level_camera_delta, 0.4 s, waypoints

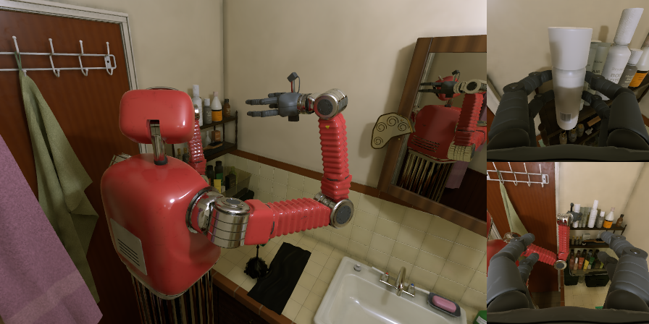R 65 142 826, -74 13 66, 65 -8 75, 102, tips 18 -59 147, 18 59 147, -18 59 147, -18 -59 147. L -331 256 1272, -43 12 89, 90 0 43, 42, tips 18 29 146, 18 -28 146, -18 -28 146, -18 29 146. Camera 1106, 1 39 92, 100 -2 0

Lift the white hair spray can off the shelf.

R508561526487512494486t500504500i500490500m500490500r500510500 L575507504500500500485t500468487i500545477m500545477r500455477
